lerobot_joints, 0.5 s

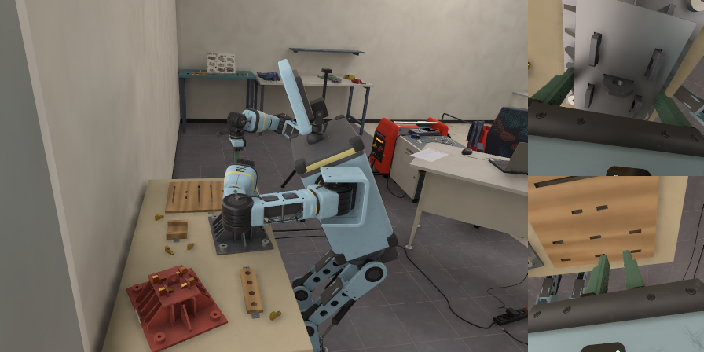R joints 122 69 -81 115 -82 101 31, 440 -351 1011, 1 1 -100, 26 -97 -1, 22. L joints 114 24 -86 120 85 -95 21, 391 55 933, 7 2 -100, -96 -26 -7, 110. Torso joints 405. Base. Camera 320 1347 1677, -1 -92 -40, -100 -1 5
{"right_j1.pos": 121.5, "right_j2.pos": 68.8, "right_j3.pos": -80.9, "right_j4.pos": 114.5, "right_j5.pos": -82.4, "right_j6.pos": 100.8, "right_j7.pos": 31.5, "right_grip.pos": 20, "left_j1.pos": 113.7, "left_j2.pos": 23.9, "left_j3.pos": -86.3, "left_j4.pos": 120.4, "left_j5.pos": 84.8, "left_j6.pos": -95.0, "left_j7.pos": 21.1, "left_grip.pos": 100, "t1.pos": 405.3, "forward.pos": 0.0, "left.pos": 0.0, "turn_left.pos": 0.0}

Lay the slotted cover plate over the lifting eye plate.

{"right_j1.pos": 121.5, "right_j2.pos": 68.8, "right_j3.pos": -80.9, "right_j4.pos": 114.5, "right_j5.pos": -82.4, "right_j6.pos": 100.8, "right_j7.pos": 31.4, "right_grip.pos": 20, "left_j1.pos": 112.9, "left_j2.pos": 23.9, "left_j3.pos": -87.1, "left_j4.pos": 120.7, "left_j5.pos": 83.2, "left_j6.pos": -94.5, "left_j7.pos": 21.4, "left_grip.pos": 100, "t1.pos": 405.3, "forward.pos": 0.1, "left.pos": -0.1, "turn_left.pos": 0.0}
